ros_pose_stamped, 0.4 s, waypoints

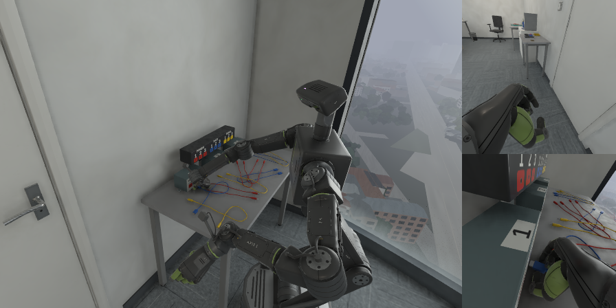R 595 -237 746, 35 -22 -91, -51 -86 1, 13, tips 18 28 106, 17 67 107, 6 44 75, -10 41 66, -21 39 60. L 475 427 901, 60 -22 -77, -35 -94 0, 11, tips 17 -28 106, 18 -66 108, 6 -43 74, -10 -40 66, -22 -39 60. Base. Camera 255 921 1609, 12 -88 -46, -99 -16 5
right_pose: {position: {x: 0.5951, y: -0.2368, z: 0.7461}, orientation: {x: 0.943, y: -0.259, z: 0.202, w: 0.059}}
right_gripper: {position: 0.0127}
right_thumb: {thumb_x: 0.0177, thumb_y: 0.0276, thumb_z: 0.1058}
right_index: {index_x: 0.0173, index_y: 0.0671, index_z: 0.1075}
right_middle: {middle_x: 0.0064, middle_y: 0.0436, middle_z: 0.0747}
right_ring: {ring_x: -0.0100, ring_y: 0.0406, ring_z: 0.0660}
right_little: {little_x: -0.0213, little_y: 0.0391, little_z: 0.0599}
left_pose: {position: {x: 0.4746, y: 0.4272, z: 0.9012}, orientation: {x: 0.925, y: -0.165, z: 0.337, w: 0.061}}
left_gripper: {position: 0.0113}
left_thumb: {thumb_x: 0.0174, thumb_y: -0.0283, thumb_z: 0.1061}
left_index: {index_x: 0.0176, index_y: -0.0660, index_z: 0.1076}
left_middle: {middle_x: 0.0065, middle_y: -0.0432, middle_z: 0.0737}
left_ring: {ring_x: -0.0099, ring_y: -0.0401, ring_z: 0.0662}
left_little: {little_x: -0.0215, little_y: -0.0387, little_z: 0.0596}
base: {forward: 0.0000, left: 0.0000, turn_left: 0.000}

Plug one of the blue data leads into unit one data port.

right_pose: {position: {x: 0.5932, y: -0.2371, z: 0.7441}, orientation: {x: 0.944, y: -0.256, z: 0.202, w: 0.054}}
right_gripper: {position: 0.0081}
right_thumb: {thumb_x: 0.0177, thumb_y: 0.0305, thumb_z: 0.1067}
right_index: {index_x: 0.0183, index_y: 0.0619, index_z: 0.1084}
right_middle: {middle_x: 0.0064, middle_y: 0.0445, middle_z: 0.0741}
right_ring: {ring_x: -0.0101, ring_y: 0.0406, ring_z: 0.0662}
right_little: {little_x: -0.0207, little_y: 0.0392, little_z: 0.0593}
left_pose: {position: {x: 0.4752, y: 0.4272, z: 0.9008}, orientation: {x: 0.926, y: -0.161, z: 0.335, w: 0.060}}
left_gripper: {position: 0.0121}
left_thumb: {thumb_x: 0.0174, thumb_y: -0.0280, thumb_z: 0.1060}
left_index: {index_x: 0.0176, index_y: -0.0660, index_z: 0.1075}
left_middle: {middle_x: 0.0065, middle_y: -0.0436, middle_z: 0.0734}
left_ring: {ring_x: -0.0100, ring_y: -0.0406, ring_z: 0.0654}
left_little: {little_x: -0.0210, little_y: -0.0390, little_z: 0.0582}
base: {forward: -0.0001, left: -0.0002, turn_left: 0.000}
